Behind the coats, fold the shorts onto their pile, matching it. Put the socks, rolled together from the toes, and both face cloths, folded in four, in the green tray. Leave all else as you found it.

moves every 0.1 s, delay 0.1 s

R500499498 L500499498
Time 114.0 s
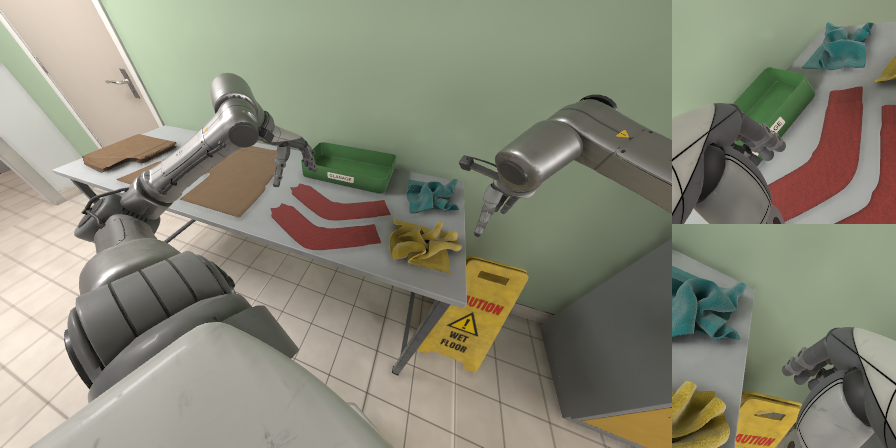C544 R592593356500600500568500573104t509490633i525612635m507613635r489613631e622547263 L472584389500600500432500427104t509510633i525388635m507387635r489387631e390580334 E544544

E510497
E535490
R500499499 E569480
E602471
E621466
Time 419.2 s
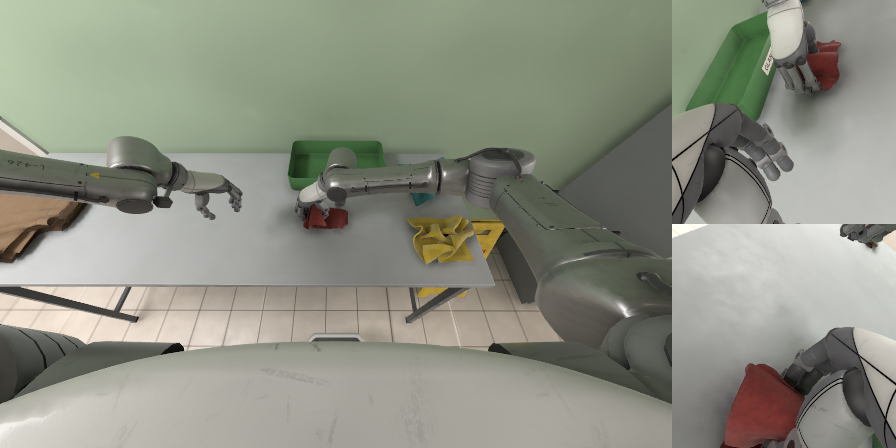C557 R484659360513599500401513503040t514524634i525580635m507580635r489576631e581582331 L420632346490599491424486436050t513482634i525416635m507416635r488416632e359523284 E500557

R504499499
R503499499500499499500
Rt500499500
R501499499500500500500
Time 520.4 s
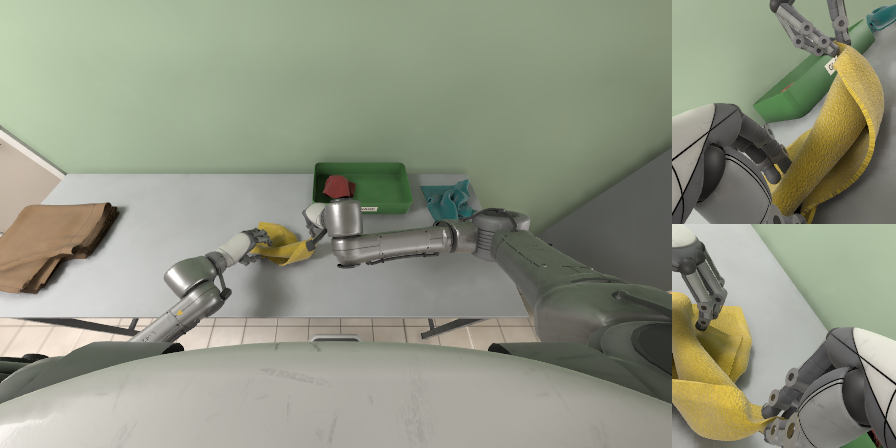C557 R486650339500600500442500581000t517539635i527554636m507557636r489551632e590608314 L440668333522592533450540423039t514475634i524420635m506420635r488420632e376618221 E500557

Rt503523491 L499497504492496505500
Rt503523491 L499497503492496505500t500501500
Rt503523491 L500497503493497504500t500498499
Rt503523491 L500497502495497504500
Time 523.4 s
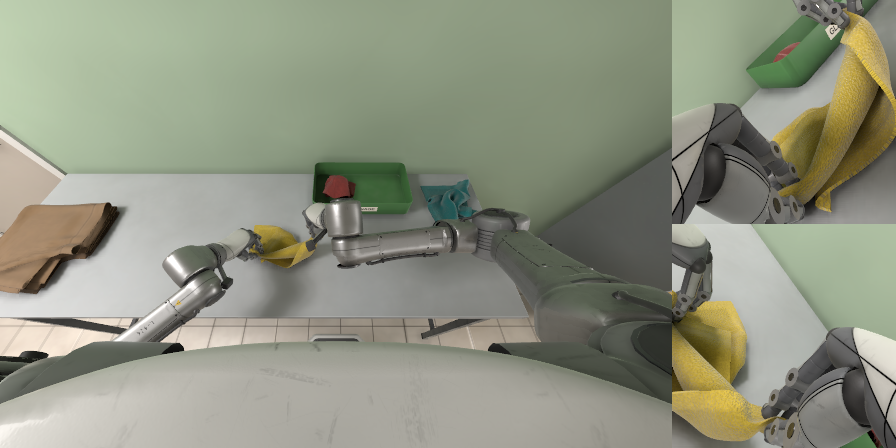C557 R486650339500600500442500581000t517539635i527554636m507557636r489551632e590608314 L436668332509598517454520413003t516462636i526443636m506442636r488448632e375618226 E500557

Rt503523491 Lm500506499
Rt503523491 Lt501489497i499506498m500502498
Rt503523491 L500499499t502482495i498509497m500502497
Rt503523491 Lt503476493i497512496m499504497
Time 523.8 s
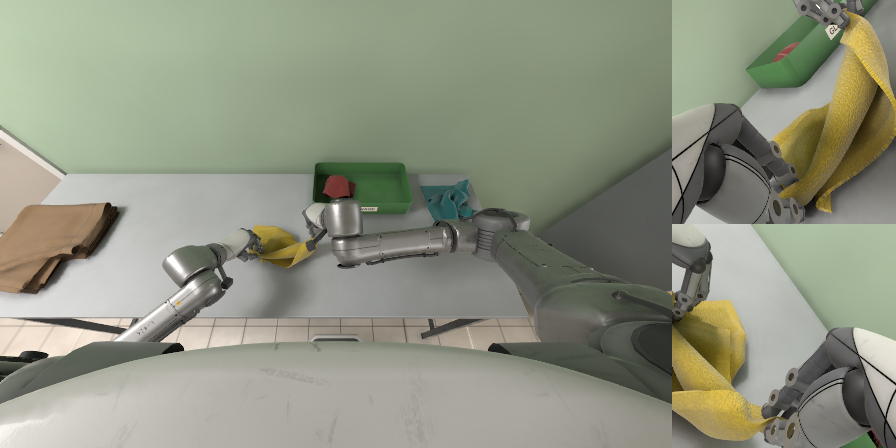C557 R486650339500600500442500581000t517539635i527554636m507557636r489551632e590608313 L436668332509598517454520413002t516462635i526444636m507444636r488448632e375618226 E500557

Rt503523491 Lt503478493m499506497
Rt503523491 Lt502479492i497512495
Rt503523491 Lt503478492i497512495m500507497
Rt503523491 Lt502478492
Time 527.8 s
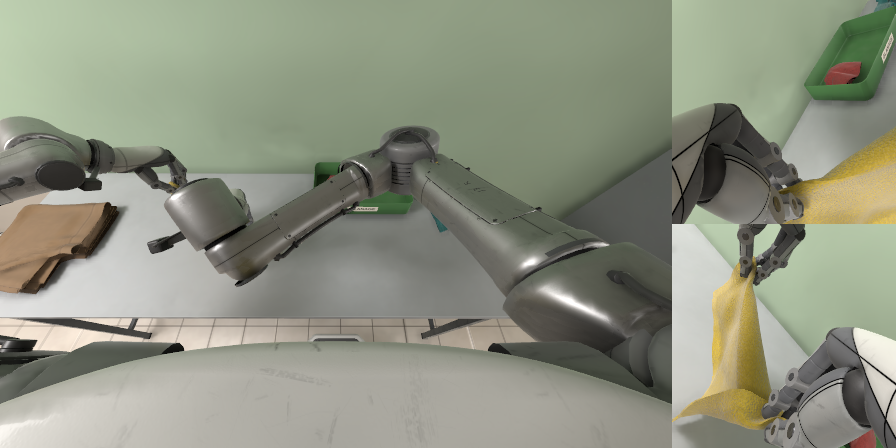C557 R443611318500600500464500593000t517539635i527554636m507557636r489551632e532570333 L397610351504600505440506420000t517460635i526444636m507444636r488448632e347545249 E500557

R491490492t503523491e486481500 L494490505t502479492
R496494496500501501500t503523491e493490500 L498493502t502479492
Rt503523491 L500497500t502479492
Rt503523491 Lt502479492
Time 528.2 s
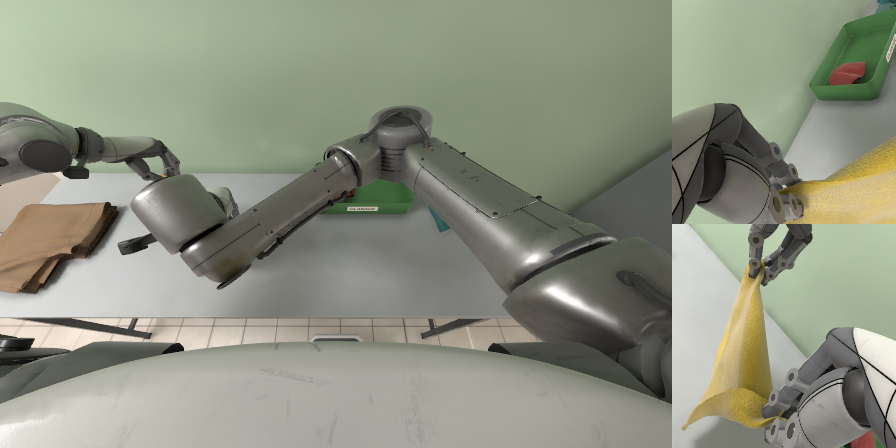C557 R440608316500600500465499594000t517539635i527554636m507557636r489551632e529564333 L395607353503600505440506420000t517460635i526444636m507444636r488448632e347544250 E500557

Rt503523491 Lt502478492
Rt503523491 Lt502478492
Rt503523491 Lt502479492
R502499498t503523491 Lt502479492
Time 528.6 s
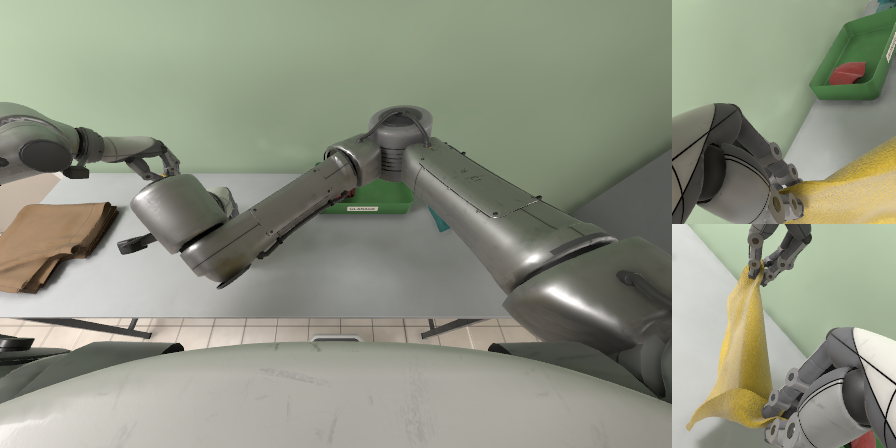C557 R440608316499600500465499594000t517539635i527554636m507557636r489551632e529564333 L395608353503600505440506420000t517460635i526444636m507444636r488448632e347545250 E500557

Rt503523491 Lt502478492
Rt503523491 Lt502478492
Rt503523491 Lt502479492
Rt503523491 Lt502479492
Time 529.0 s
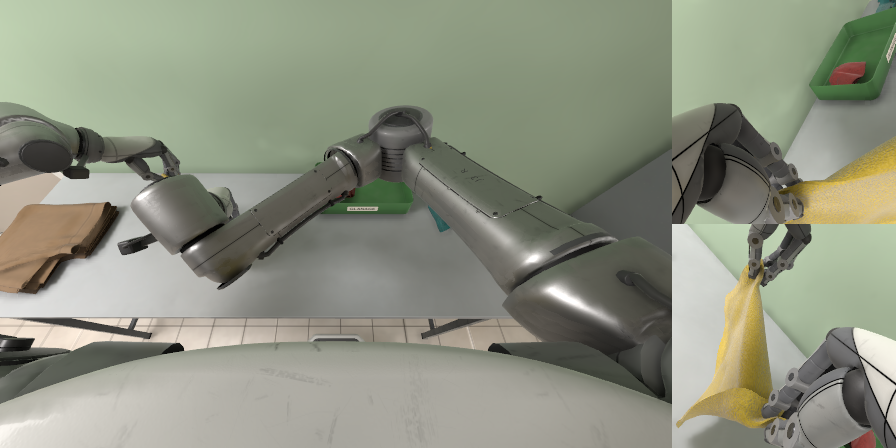C557 R440608316499600500465499594000t517539635i527554636m507557636r489551632e529564333 L395608353503600505440506420000t517460635i526444636m507444636r488448632e347545250 E500557

Rt503523491 Lt502478492
Rt503523491 Lt502478492
Rt503523491 Lt502479492
Rt503523491 Lt502479492
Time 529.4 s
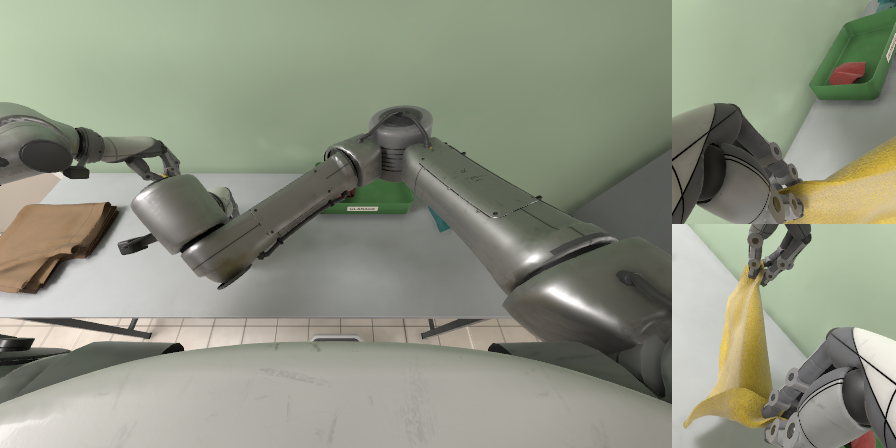C557 R440608316499600500465499594000t517539635i527554636m507557636r489551632e529564333 L395608353503600505440506420000t517460635i526444636m507444636r488448632e347545250 E500557

Rt503523491 Lt502478492
Rt503523491 Lt502478492
Rt503523491 Lt502479492
Rt503523491 Lt502479492
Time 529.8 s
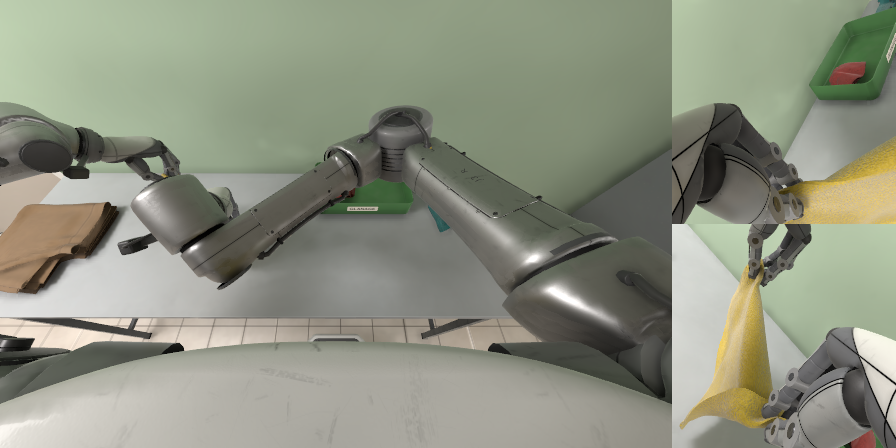C557 R440608316499600500465499594000t517539635i527554636m507557636r489551632e529564333 L395608353503600505440506420000t517460635i526444636m507444636r488448632e347545250 E500557

Rt503523491 Lt502478492
Rt503523491 Lt502478492
Rt503523491 Lt502479492
Rt503523491 Lt502479492
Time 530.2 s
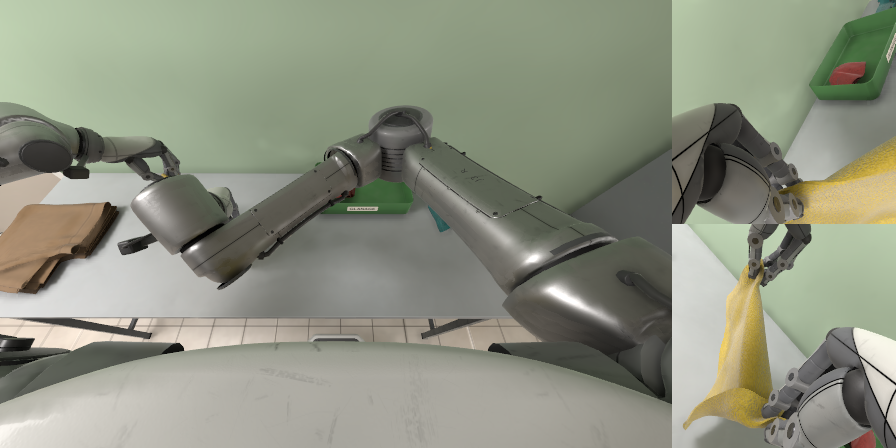C557 R440608316499600500465499594000t517539635i527554636m507557636r489551632e529564333 L395608353503600505440506420000t517460635i526444636m507444636r488448632e347545250 E500557

Rt503523491 Lt502478492
Rt503523491 Lt502478492
Rt503523491 Lt502479492
Rt503523491 Lt502479492
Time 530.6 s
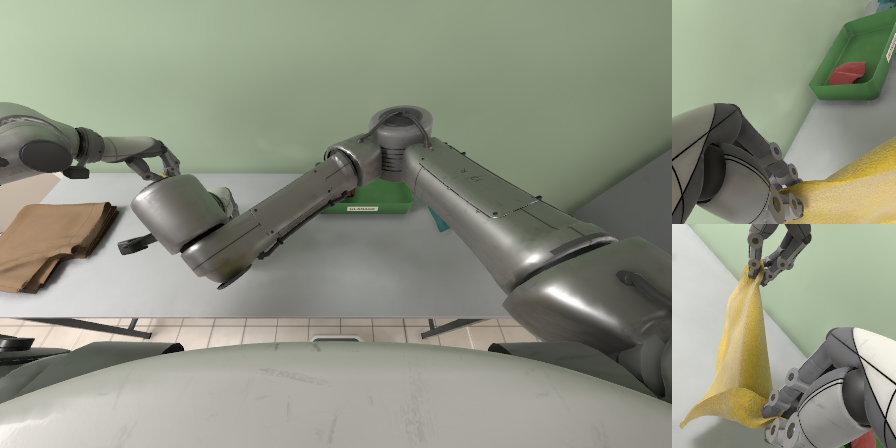C557 R440608316499600500465499594000t517539635i527554636m507557636r489551632e529564333 L395608353503600505440506420000t517460635i526444636m507444636r488448632e347545250 E500557

Rt503523491 Lt502478492
Rt503523491 Lt502478492
Rt503523491 Lt502479492
Rt503523491 Lt502479492
Rt503523491 Lt502478492
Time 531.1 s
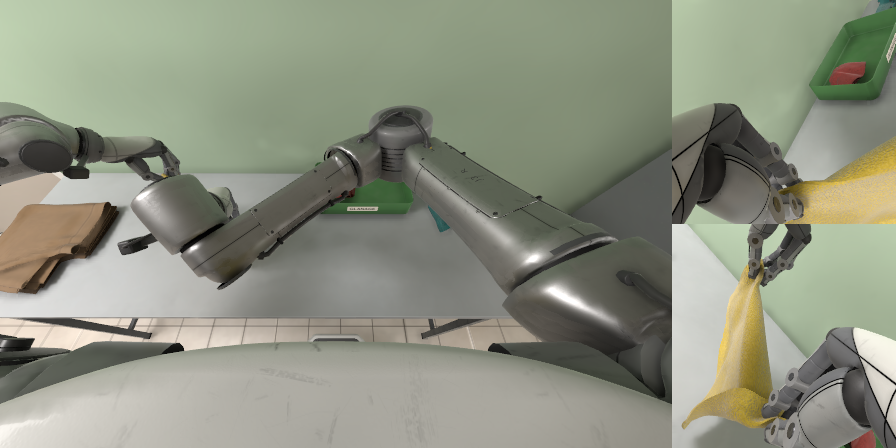C557 R440608316499600500465499594000t517539635i527554636m507557636r489551632e529564333 L395608353503600505440506420000t517460635i526444636m507444636r488448632e347545250 E500557

Rt503523491 Lt502478492
Rt503523491 Lt502479492
R503501500t503523491e501496501 L502501501499501500500t502479492
R505505503t503523491e505493503 L504504504t502478492
R508509507t503523491e509489505 L508509508499500501500t502478492
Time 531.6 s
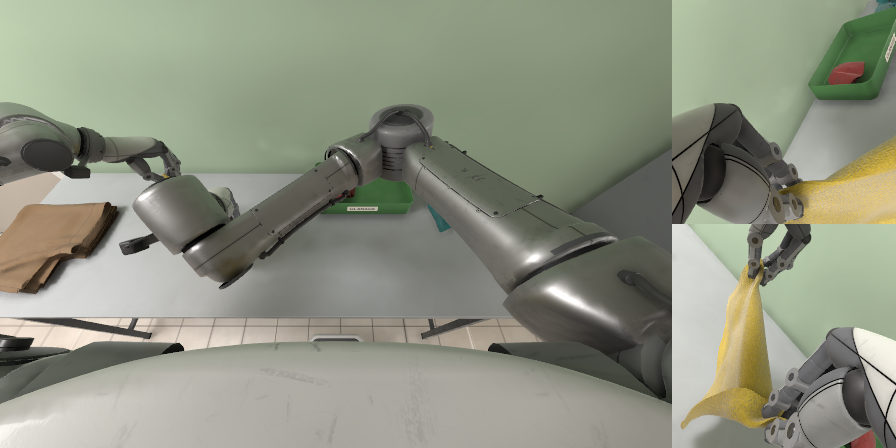C557 R441610317499600500465499594000t517539635i527554636m507557636r489551632e530563334 L396609354504600504439505421000t517460635i526444636m507444636r488448632e347547252 E500557

R511513511499501500500t503523491e512494505 L511514510t502479492
R515517514t503523491e516503504 L515518514t502479492
R517521518500501500500t503523491e520508504 L517521518499501501500t502478492
R518522519500501500500t503523491 L518523520499501502500t502478492
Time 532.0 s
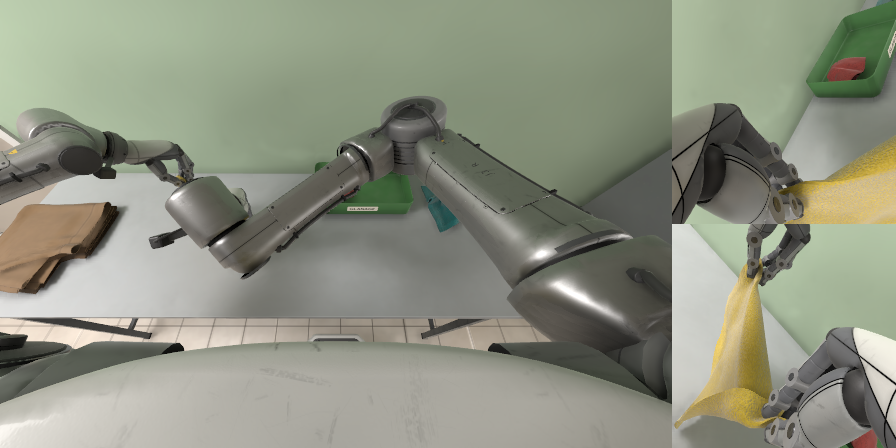C557 R446617323499600500466500594000t517539635i527554636m507557636r489551632e537563336 L401617360502600502439503421000t517460635i526444636m507444636r488448632e349560259 E500557

R519523520t503523491 L518524520499500502500t502478492
R519522519500501499500t503523491 L518525519t502478492
R518522519t503523491 L518524519499500501500t502478492
R518522519500501500500t503523491 L518524519t502478492
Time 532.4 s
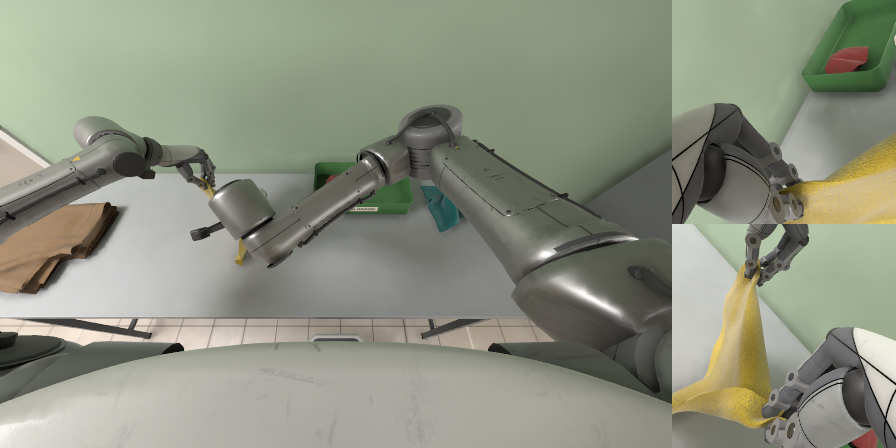C557 R453626331501600500467500594000t517539635i527554636m507557636r489551632e545567337 L408627368501600500439500421000t517460635i526444636m507444636r488448632e354573269 E500557

R518521520t503523491 L518524519500501501500t502478492
R518521520500502500500t503523491 L518525519t502478492
R517520520t503523491e519516497 L517524520500500501500t502478492
R517520519t503523491e519515497 L517524520t502478492
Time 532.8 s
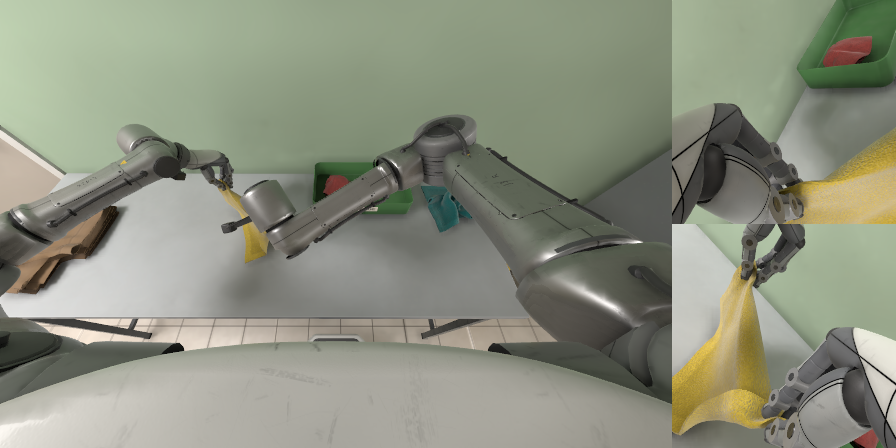C557 R459634339500600500469501595000t517539635i527554636m507557636r489551632e552571337 L413637376500600499439499421000t517460635i526444636m507444636r488448632e359581276 E500557

R518520520500501500500t503523491e519510498 L517524519t502478492
R518520520500502500500t503523491e516508498 L518524519t502478492
R517519520t503523491e515509497 L517524519t502478492
R517519519501502501500t503523491e514508497 L517524519t502478492
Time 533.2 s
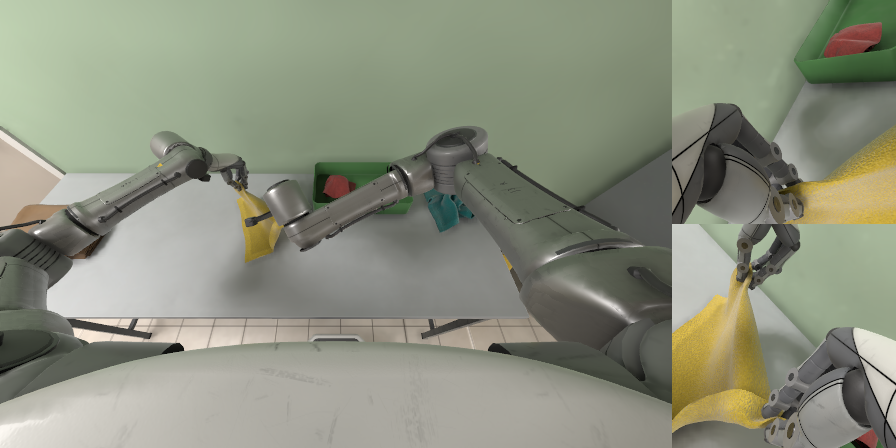C557 R466644349501600499471501596000t517539635i527554636m507557636r489551632e561577335 L421649385500600498439499421000t517460635i526444636m507444636r488448632e369591287 E500557

R517519520t503523491 L517524520t502478492
R515517518500502500500t503523491 L516522518t502478492
R513514515t503523491 L514518515t502478492
R510510511t503523491 L510514511t502478492
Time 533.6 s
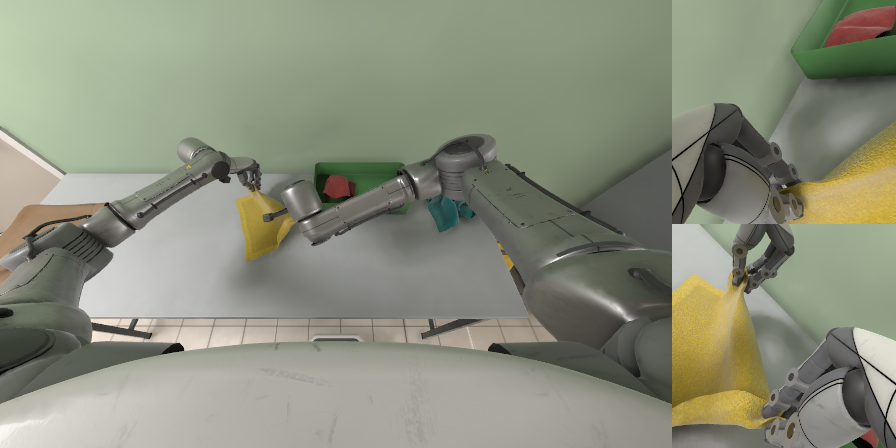C557 R472652356501600499473501596000t517539635i527554636m507557636r489551632e566579334 L427658393500600499439499421000t517460635i526444636m507444636r488448632e378597294 E500557

R508507508t503523491 L508509507t502478492
R505503504t503523491 L505504504t502478492
Rt503523491 L502501501501500500500t502478492
Rt503523491 Lt502478492
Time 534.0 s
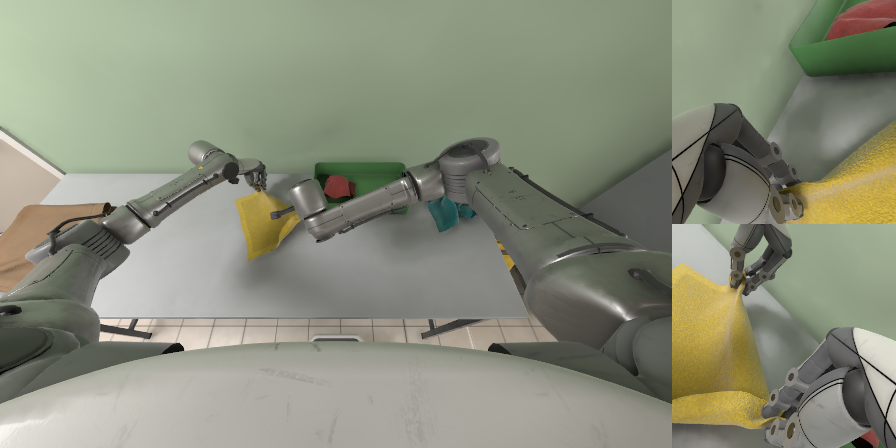C557 R474654359500600499473501596000t517539635i527554636m507557636r489551632e567580333 L429661396500600499439499421000t517460635i526444636m507444636r488448632e381599296 E500557

Rt503523491 L500499498t502478492
Rt503523491 Lt502478492
Rt503523491 Lt502478492
Rt503523491 Lt502478492
Rt503523491 L500498500t502478492
Rt503523491 Lt502478492
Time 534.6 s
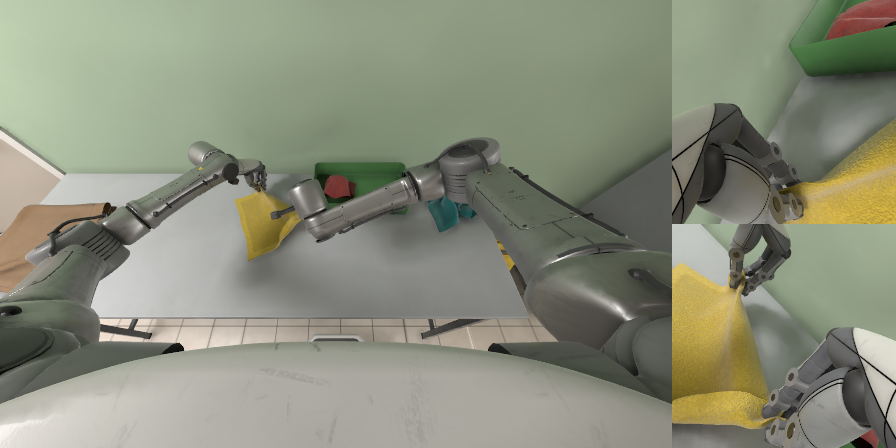C557 R474654359500600499473501596000t517539635i527554636m507557636r489551632e567580334 L429661395500600500439500421000t517460635i526444636m507444636r488448632e381599296 E500557

Rt503523491 Lt502478492
Rt503523491 Lt502478492
Rt503523491 Lt502478492
Rt503523491 L501499498t502480493i496511496m500505498r500499500
Rt503523491 L501501499t501491496i498501499m500496499r500491501
Rt503523491 L501503499t498508499i500486501m500488500r500478501
Rt503523491 L501504499t497518499i500478499m500478500r500476500
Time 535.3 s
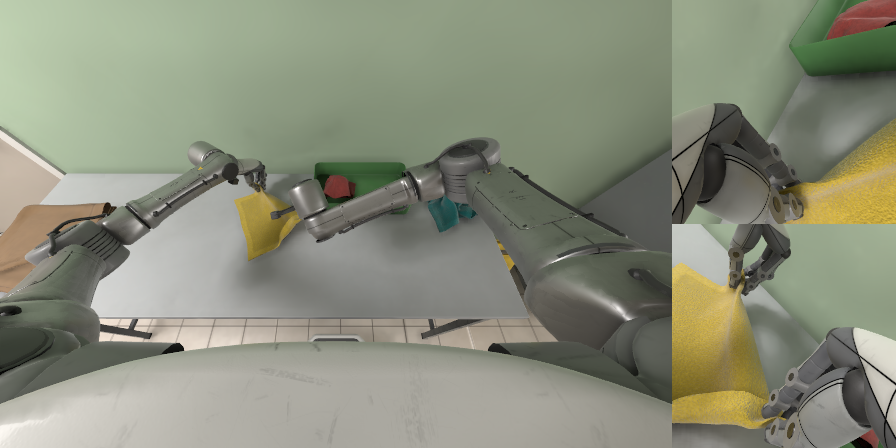C557 R474654359500600499473501596000t517539635i527554636m507557636r489551632e567580334 L429662396500600500439500421002t517460634i525442637m507441635r488443632e381599296 E500557

Rt503523491 L501503499t497520500i499481499m500481500r500485499
Rt503523491 Lt498512500i499488499r500491499
Rt503523491 L501500499500499500500t499503500i500496499
Rt503523491 L501499498i500499500
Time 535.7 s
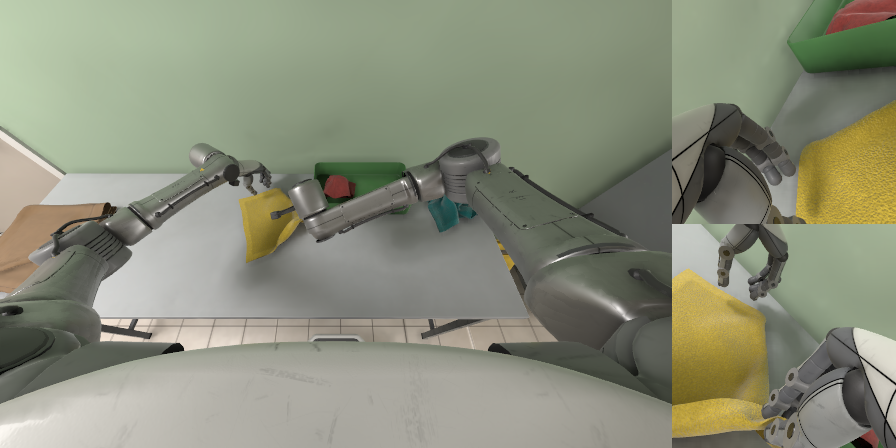C557 R474654359500600499473501596000t517539635i527554636m507557636r489551632e567580334 L429663396500600500439500421042t514479634i524420636m507420635r488421631e382600296 E500557

Rt503523491 L501496498
Rt503523491 L498490498501499500500
Rt503523491 L496484497501498500500
Rt503523491 L493477495500497500500
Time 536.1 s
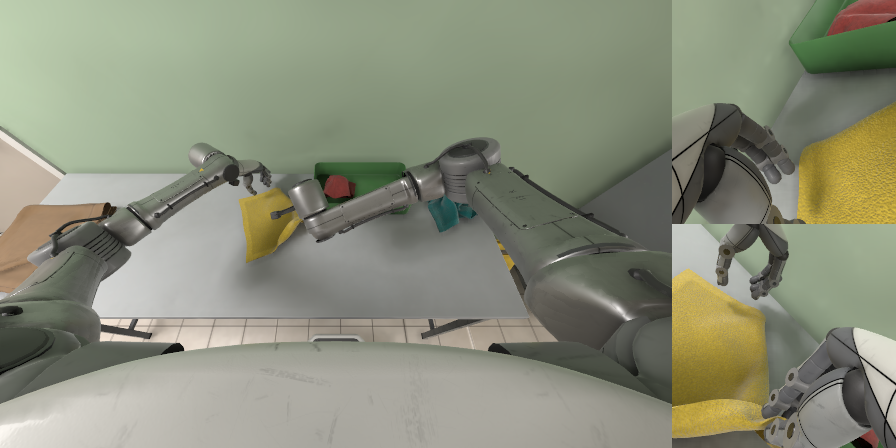C557 R474654359500600499473501596000t517539635i527554636m507557636r489551632e567580334 L428662395500600500440500420042t514478634i525420636m507420635r488420631e381599295 E500557

Rt503523491 L491471491500495500500
Rt503523491 L488465485500493500500
Rt503523491 L487465477500491500500
Rt503523491 L489474466499488500500
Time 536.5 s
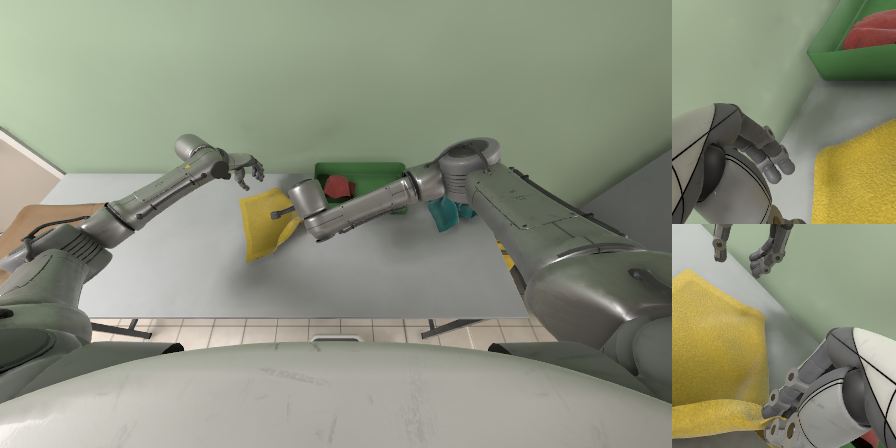C557 R474654359500600499473501596000t517539635i527554636m507557636r489551632e567580333 L423649391500600501447500415042t514478634i525420636m507420635r488420631e372595288 E500557

Rt503523491 L492485457499485500500
Rt503523491 L496492453499485500500
Rt503523491 L501496452499486500500
Rt503523491 L505498452499486500500
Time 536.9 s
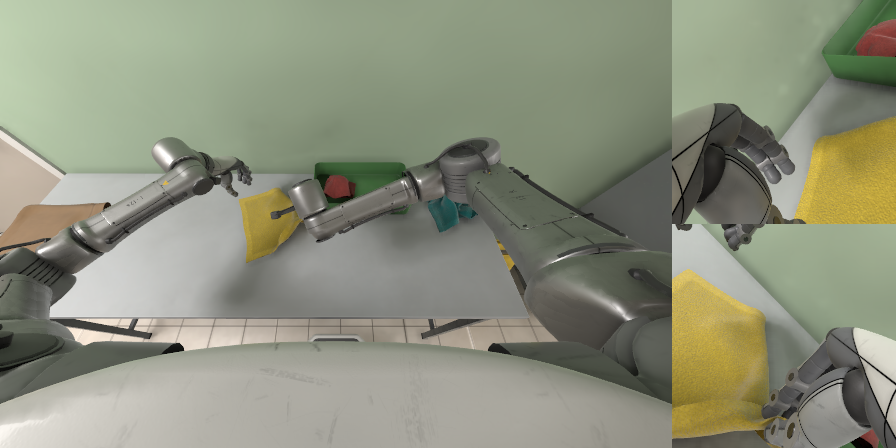C557 R474654359500600499473501596000t517539635i527554636m507557636r489551632e568580334 L421643374500600500465500406042t514478634i525420636m507420635r488420631e365596273 E500557

Rt503523491 L507499452500485500500
Rt503523491 L509502452500484500500
Rt503523491 L510508453500483500500
Rt503523491 L512517457500484500500
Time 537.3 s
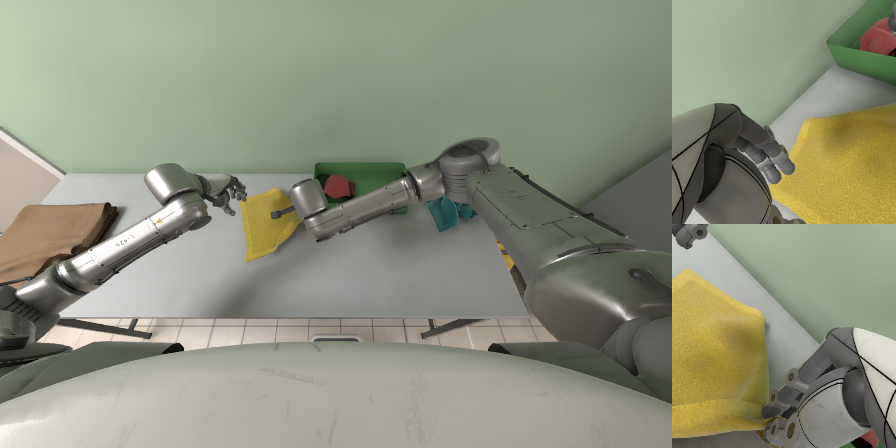C557 R474654359500600499473501596000t517539635i527554636m507557636r489551632e568580334 L423643358500600501483501401042t514478634i525420636m507420635r488420631e364601262 E500557

Rt503523491 L513525461500486501500
Rt503523491 L512526469500488501500
Rt503523491 L511523477501490500500
Rt503523491 L508518484501493500500
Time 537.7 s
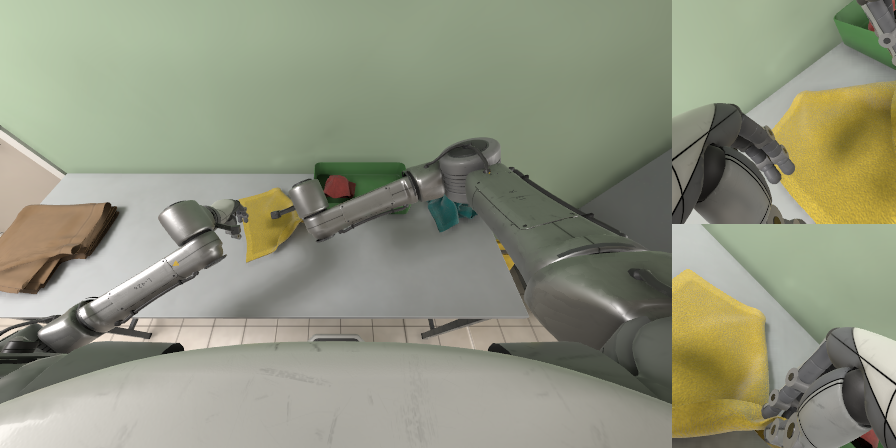C557 R474654360500600499473501596000t517539635i527554636m507557636r489551632e567580334 L428652341500600502506502400042t514478634i525420636m507420635r488420631e372616247 E500557

Rt503523491 L506513488500496500500
Rt503523491 L504506493
Rt503523491
Rt503523491
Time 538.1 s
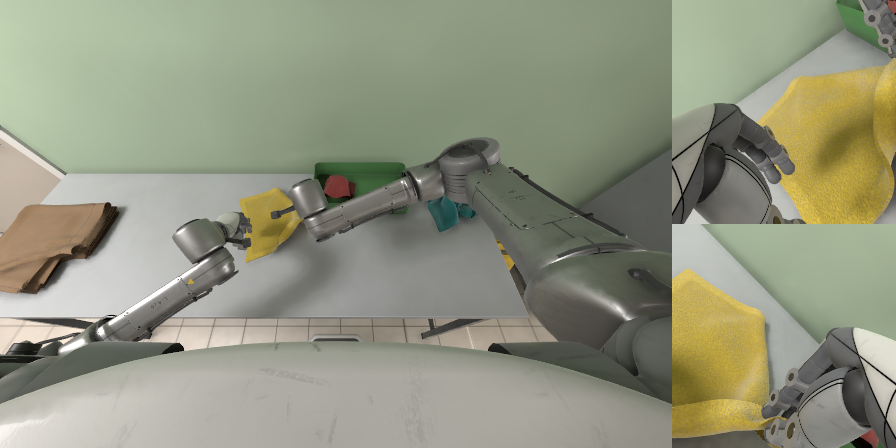C557 R474654360500600499473501596000t517539635i527554636m507557636r489551632e567580334 L429657337500600502511502401042t514478634i525420636m507420635r488420631e375619244 E500557

Rt503523491
Rt503523491 L501500499500499501500
Rt503523491 L501503498
Rt503523491 L501508497500498500500
Rt503523491 L502513496500498500500
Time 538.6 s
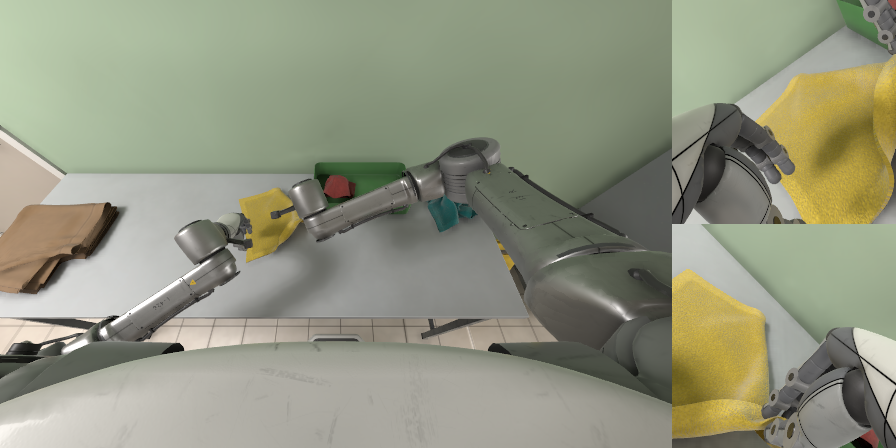C557 R474654360500600499473501596000t517539635i527554636m507557636r489551632e567580334 L429658337499600502512502401042t514478634i525420636m507420635r488420631e375619244 E500557

Rt503523491 L502517495500497500500
Rt503523491 L502518494500497501500
Rt503523491 L502517494500497500500
Rt503523491 L502513496501497500500e505505496
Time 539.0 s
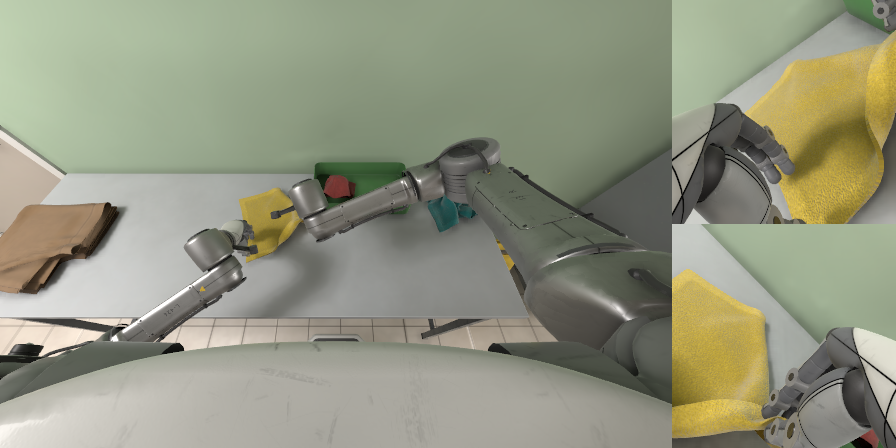C557 R474654360500600499473501596000t517539635i527554636m507557636r489551632e567580334 L430666335499600502517502401042t514478634i525420636m507420635r488420631e379623240 E500557

Rt503523491 L501509497e503503498
Rt503523491
R501499499t503523491
Rt503523491
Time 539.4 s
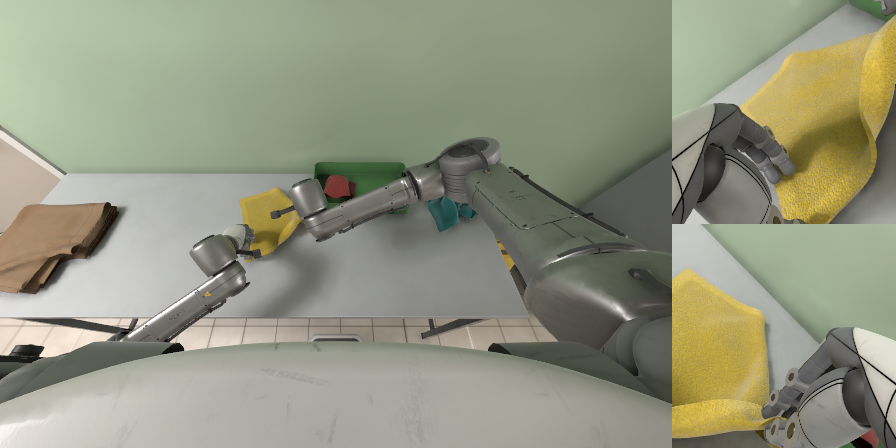C557 R474654360500600499473501596000t517539635i527554636m507557636r489551632e567580334 L430668335499600503518503402042t514478634i525420636m507420635r488420631e380624239 E500557

Rt503523491
Rt503523491 L501500499
Rt503523491
Rt503523491 L501501499
Rt503523491 L501501499
Rt503523491
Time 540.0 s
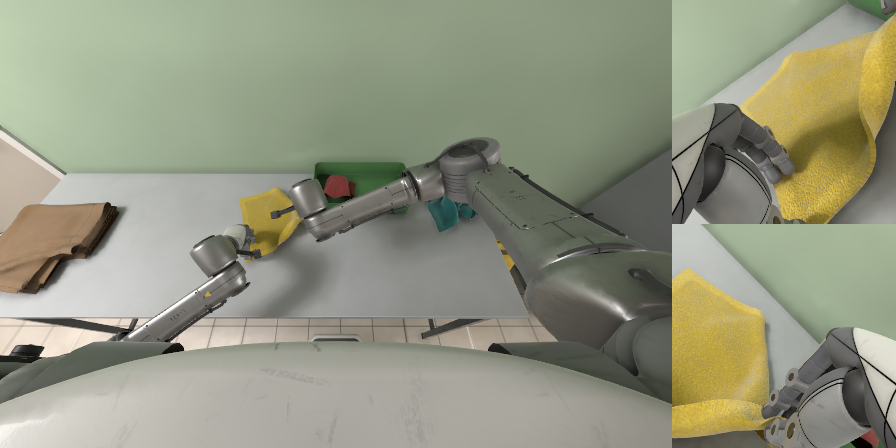C557 R474654360500600499473501596000t517539635i527554636m507557636r489551632e567580334 L430669335499600503518503402042t514478634i525420636m507420635r488420631e380624239 E500557

Rt503523491 L500500499
Rt503523491 L500501499
Rt503523491
Rt503523491 L501500499
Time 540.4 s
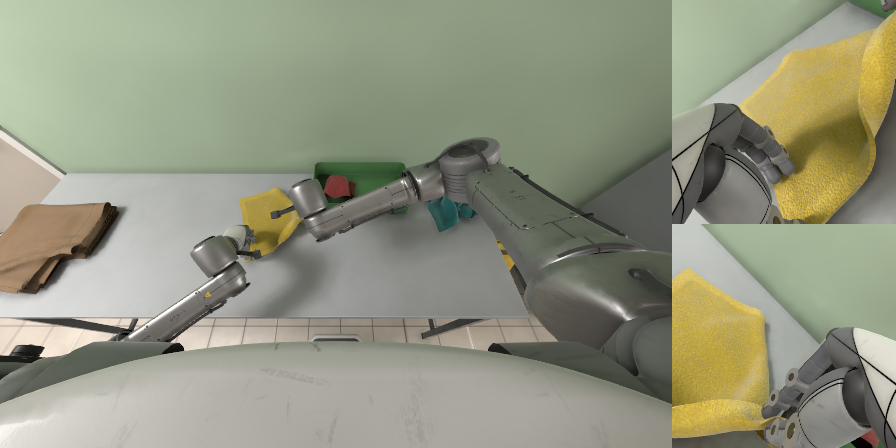C557 R474654360500600499473501596000t517539635i527554636m507557636r489551632e567580334 L430670335499600503518503402042t514478634i525420636m507420635r488420631e380624239 E500557

Rt503523491 L501500499
Rt503523491 L501501499
Rt503523491
Rt503523491
Rt503523491
Rt503523491
Rt503523491
Rt503523491 Li501501499
Rt503523491
Rt503523491
Rt503523491 Lt500497500i500502500m500502500r500503500
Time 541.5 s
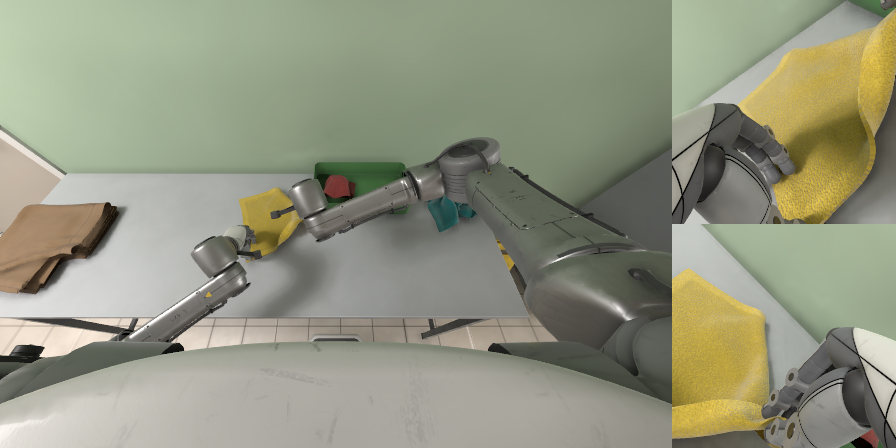C557 R474654360500600499473501596000t517539635i527554636m507557636r489551632e567580334 L430670335499600503518503402041t514478634i525421635m507420635r488420631e380624239 E500557

Rt503523491 Lt501495500i499503501m500505500r500505500
Rt503523491 L501501499r500505500
Rt503523491 Lt501496500i500504500m500505500r500505500
Rt503523491 L501500499t501496500i500506500m500505500r500505500
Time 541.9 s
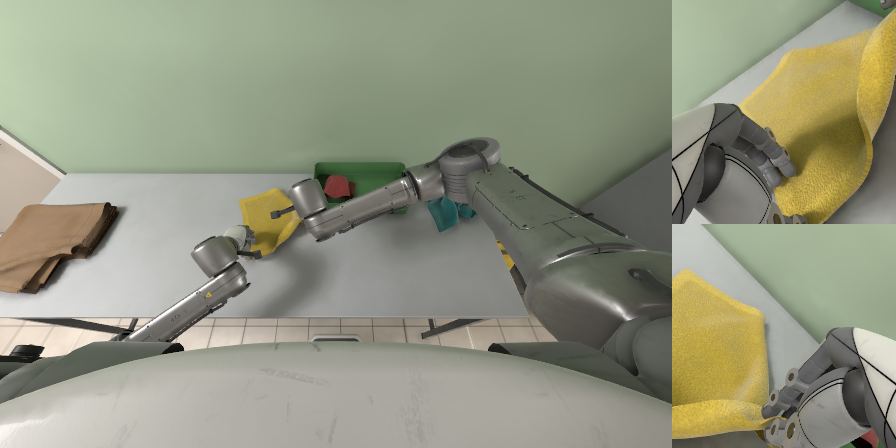C557 R474654360500600499473501596000t517539635i527554636m507557636r489551632e567580334 L430670335499600503518503402034t514474634i525424636m507425635r488426631e380624239 E500557

Rt503523491 Lt501496500i500506500m500505500r500505500
Rt503523491 Lt501496500i500505500m500505500r500505500
Rt503523491 Lt501496500i500506500m500505500r500505500
Rt503523491 L501501499t501495500i500506500m500505500r500505500
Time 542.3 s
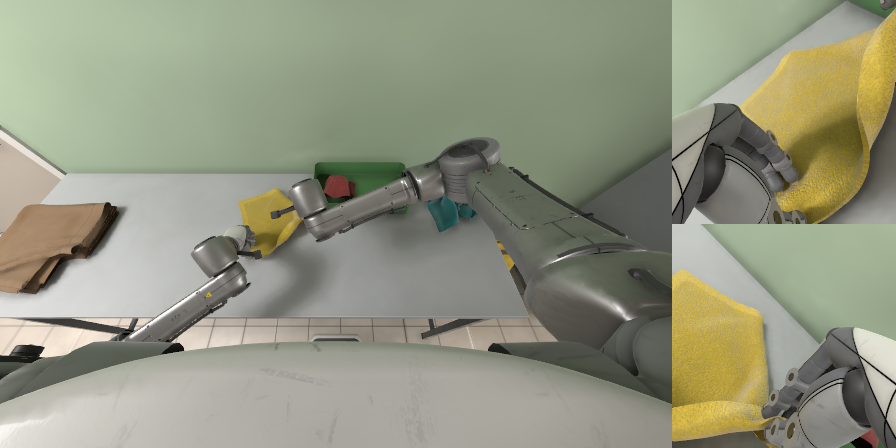C557 R474654360500600499473501596000t517539635i527554636m507557636r489551632e567580334 L430670335499600503518503402023t515470634i525431636m507431635r488432631e380624239 E500557

Rt503523491 Lt501495500i500506500m500505500r500505500
Rt503523491 Lt501495500i500507500m500505500r500505500
Rt503523491 Lt501495500i500507500m500505500r500505500
Rt503523491 Lt501495500i500507499m500505500r500505500
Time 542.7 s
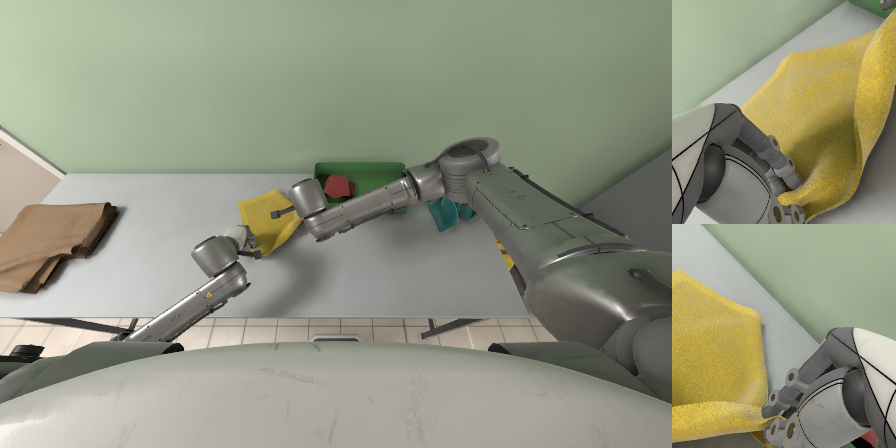C557 R474654360500600499473501596000t517539635i527554636m507557636r489551632e567580334 L430670335499600503518503402012t516466635i525438636m507437636r488439632e380624239 E500557

Rt503523491 Lt501494500i500508499m500506500r500505500
Rt503523491 Lt500498500i500508499m500506500r500506500
Rt503523491 Lt500499499i499507498m500507499r500506500
Rt503523491 Lt501490498m500504498r500505500
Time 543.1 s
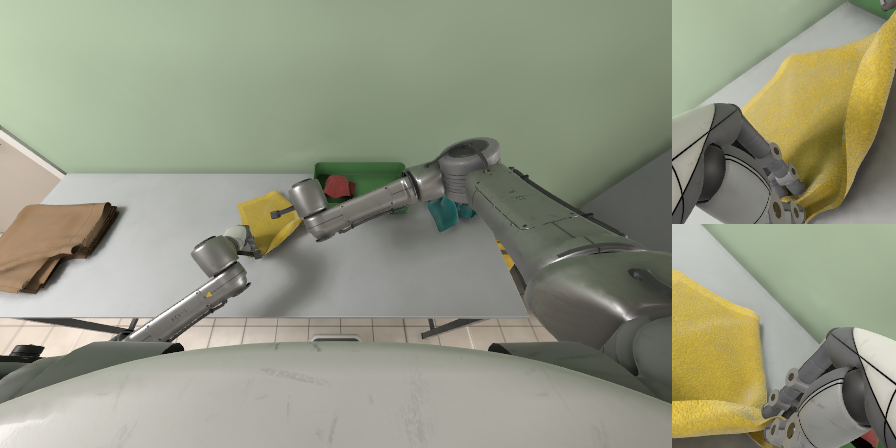C557 R474654360500600499473501596000t517539635i527554636m507557636r489551632e567580334 L430670335499600503518503402007t516467635i525446636m507441637r488446632e380624239 E500557

Rt503523491 Lt502481495i498506497m499505497
Rt503523491 Lt503474492i498508497m499507496
Rt503523491 Lt503473491i497509496m499508496
Rt503523491 L500501499t503474491
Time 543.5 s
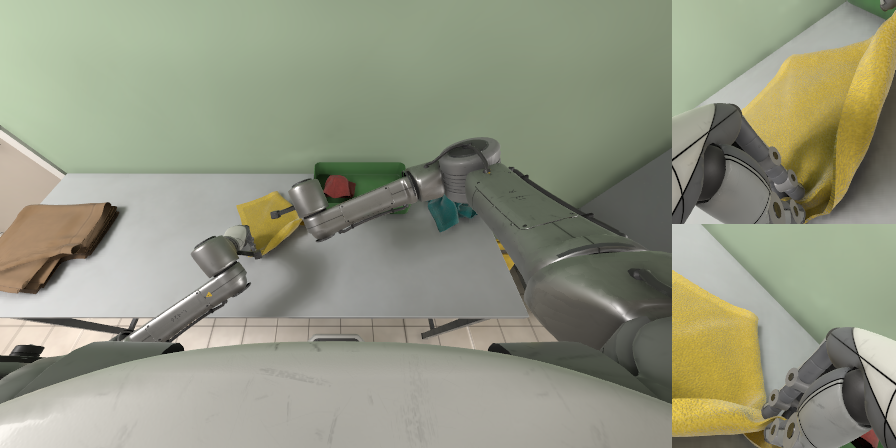C557 R474654360500600499473501596000t517539635i527554636m507557636r489551632e567580334 L430670335499600503518503402003t516465635i525449635m506441636r488449632e380624239 E500557

Rt503523491 Lt503475491
Rt503523491 Lt503475491
Rt503523491 Lt503475491
Rt503523491 Lt503476491
Rt503523491 L500502499t503476491
Rt503523491 Lt503476491
Rt503523491 Lt503476491
Rt503523491 Lt503476491
Rt503523491 Lt503476491
Rt503523491 Lt503476491
Rt503523491 L501501499t503476491
Rt503523491 Lt503476491
Rt503523491 Lt503476491
Rt503523491 Lt503476491
Rt503523491 Lt503476491
Rt503523491 L500502499t503476491
Rt503523491 Lt503476491
Rt503523491 L500501499t503476491
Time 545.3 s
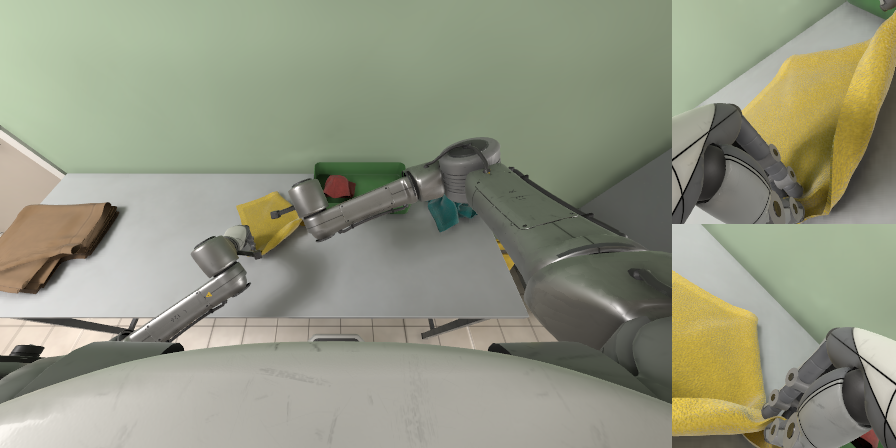C557 R474654360500600499473501596000t517539635i527554636m507557636r489551632e567580334 L430670335499600503518503402002t516463635i524447635m506442635r488449632e380624239 E500557

Rt503523491 Lt503476491
Rt503523491 Lt503476491
Rt503523491 Lt503476491
Rt503523491 Lt503476491
R501498499t503523491 L500500499t503476491
R501495499500501501500t503523491 L499495500t503476491
R500491499t503523491 L498489501499501500500t503476491
R500486500501501500500t503523491 L496481503499502500500t503476491
R499480500501501500500t503523491e498488504 L493474505499502500500t503477492
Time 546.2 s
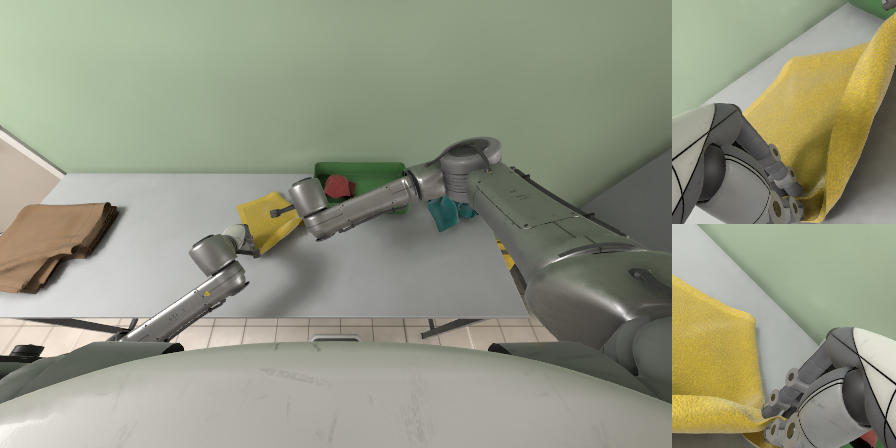C557 R473652360500600499474500596000t517539635i527554636m507557636r489551632e568579334 L429667335500600502517502402002t516462635i524446636m506442635r488449632e378622240 E500557

R498476500500502500500t503523491e497485505 L489468508499503500500t503477492
R497473501500502500500t503523491e495482506 L487465510498503500500t503477492
R496471502500502500500t503523491 L485464512498503500500t503477492
R496471503500502500500t503523491 L485465514499503500500t503477492
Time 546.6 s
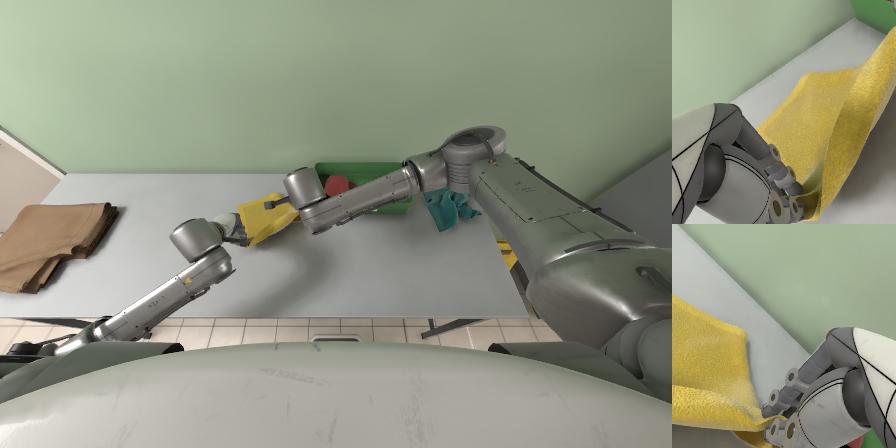C557 R472642360500600500476500597000t517539635i527554636m507557636r489551632e566572337 L424655339500600500514500401002t516462635i524446636m506442635r488449632e371614246 E500557

R496473504500503500500t503523491 L484467517500504500500t503477492
R495473507500503500500t503523491 L484469520500504501500t503477492
R494474510500503500500t503523491e492483504 L484470523500503501500t503477492
R494475512t503523491e492482504 L484472524500503500500t503477492
